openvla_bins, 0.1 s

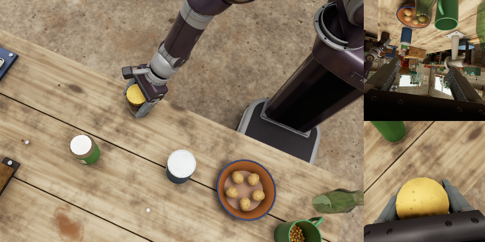R -138 -54 899, -54 52 67, -49 -83 25, 69. L 451 164 639, -90 20 39, 4 92 -38, 94. Camera 901, 8 -34 -94

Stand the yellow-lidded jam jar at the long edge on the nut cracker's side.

128 128 128 128 128 128 159 128 128 128 128 128 128 255
